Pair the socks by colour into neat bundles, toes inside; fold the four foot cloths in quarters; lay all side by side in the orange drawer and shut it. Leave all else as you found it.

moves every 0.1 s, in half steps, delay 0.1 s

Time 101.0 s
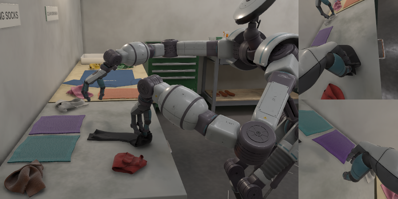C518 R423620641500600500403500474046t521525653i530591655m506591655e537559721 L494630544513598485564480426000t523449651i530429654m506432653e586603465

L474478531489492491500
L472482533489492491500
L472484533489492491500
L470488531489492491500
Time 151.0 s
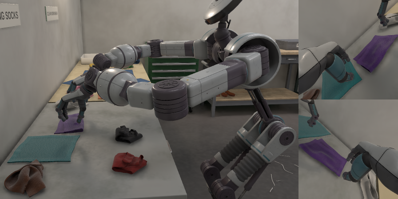C518 R400622641490599496410489458049t521524653i530593655m506593654e512559734 L409623562489599502596511475050t521477653i530407654m506407655e521568470

Le507494491
R500500502
L500500502500500500500
R500500500
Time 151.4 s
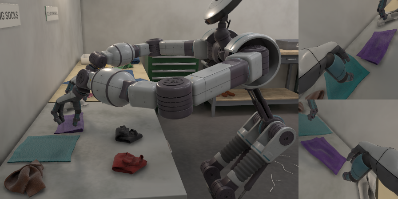C518 R399621643492600496411491455050t521523653i530593655m506593654e512559733 L408622556491600503595509469050t521477653i530407654m506406655e522567469

hold
hold
hold
R484514480500508496500t500503500i500496500m500496500e475496473 L493512537498486496500t500496500i500503500m500504500
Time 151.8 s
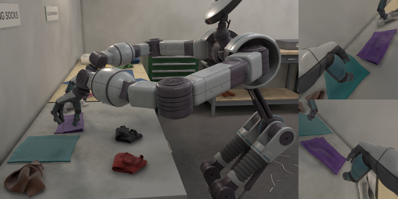C518 R399621643492600496411491455050t521523653i530593655m506593654e512559733 L408622556491600503595509469050t521477653i530407654m506406655e522567469

R467528460503514492500t501505500i500497500m500499500 L487524573499472492500i500501500m500501500
R459536453505516493500t500502500i500499500m500499500 L483532587497470492500t501489498i500506499m500503499
R463536459505516495500t500503500i500497500m500497500 L483532576497472494500t500498500i500501500m500502500
R472528462503514494500t500504500i500495500m500495500 L488526567498474496500t500497500i500503500m500505500e457508569
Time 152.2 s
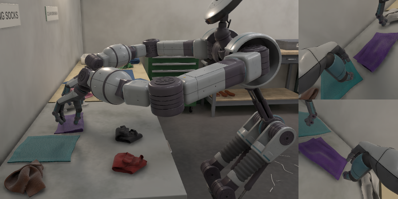C518 R393627636497600499407497463044t522527653i530591655m506591654e503560722 L405628570497600501599503487040t522470652i530411654m506409654e512570484

R480524469502510496500m500495500 L493522556498478496500i500503501
R485526478502508498500t500504500i500495500m500495500 L495522542498486498500m500505500
R490528483t500501500i500499500m500499500 L494526532498492498500t500497500i500504500m500504500
R495530487500502500500t500507499i500495499m500498499 L496528520m500501500
